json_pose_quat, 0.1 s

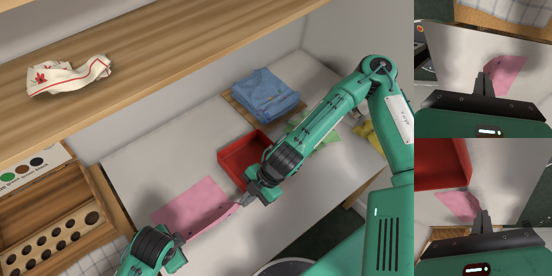R 394 44 112, 10 48 -87, -99 -4 -13, 2. L 387 285 112, 14 -20 -97, 99 5 14, 2. Base. Camera 134 279 938, 52 -26 -81, -53 -84 -7
{"right": {"position": [0.394, 0.044, 0.112], "rotation": [0.215, -0.710, 0.658, 0.131], "gripper": 0.002}, "left": {"position": [0.387, 0.285, 0.112], "rotation": [0.121, 0.689, 0.714, -0.022], "gripper": 0.002}, "base": [0.000, 0.000, 0.000]}

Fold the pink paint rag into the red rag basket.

{"right": {"position": [0.395, 0.044, 0.112], "rotation": [0.212, -0.707, 0.661, 0.134], "gripper": 0.000}, "left": {"position": [0.388, 0.285, 0.113], "rotation": [0.117, 0.689, 0.715, -0.025], "gripper": 0.000}}
